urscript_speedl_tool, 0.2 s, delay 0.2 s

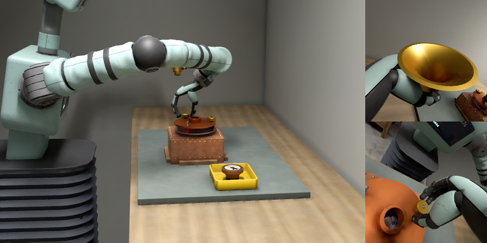R 5 383 1591, -1 100 1, -94 -1 35, 29, tips 13 19 104, 21 60 105, 4 61 105. L -23 285 1970, 9 31 -95, -100 0 -9, 27, tips 13 -19 105, 20 -58 105, 5 -60 105. Base. Camera 1363, 0 25 97, 100 1 0

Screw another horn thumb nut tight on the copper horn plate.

speedl(in_tool([-0.003, 0.004, -0.001, 0.02, 0.00, -2.19]), a=5) # right
rq_move(159) # right
set_thumb([0.000, 0.000, 0.000]) # right
set_index([-0.005, -0.002, 0.000]) # right
set_middle([0.000, 0.000, 0.000]) # right
speedl(in_tool([0.000, 0.000, 0.000, 0.00, 0.00, 0.00]), a=5) # left
rq_move(214) # left
set_thumb([0.000, 0.000, 0.000]) # left
set_index([0.000, 0.000, 0.000]) # left
set_middle([0.000, 0.000, 0.000]) # left
set_base([0.000, 0.000, 0.00])
